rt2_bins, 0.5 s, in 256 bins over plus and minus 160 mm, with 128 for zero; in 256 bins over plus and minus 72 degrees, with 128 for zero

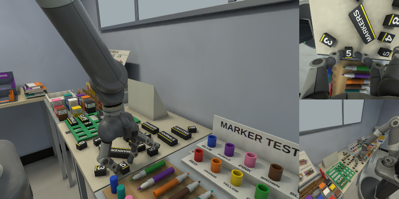R 410 -19 884, 7 0 -100, 100 -3 7, 32, tips 0 -28 176, 30 125 157, 0 27 178, -30 123 159. Base. Camera 152 -437 1253, 64 70 -32, 73 -68 -3

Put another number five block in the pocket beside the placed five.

0 128 128 126 128 128 128 241 128 130 128 128 128 128 128 126 128 128 128 128 128 128 128
